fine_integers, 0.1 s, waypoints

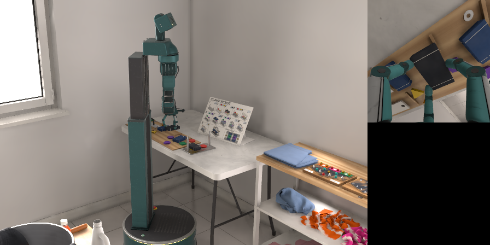R 16 472 79, 0 1 -100, -32 -95 -1, 74, tips 0 -44 152, 42 24 152, -38 22 152. Base. Camera 601 -2987 1288, -13 94 -32, 99 14 0
1550,47185,7949,-30933,5110,49,7435,0,-4407,15181,4167,2406,15234,-3830,2211,15224,0,0,0

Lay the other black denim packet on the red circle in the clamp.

4774,44478,11761,-30223,8553,21,5922,0,-4306,15183,3263,1903,15129,-3220,2305,15118,-21,0,3
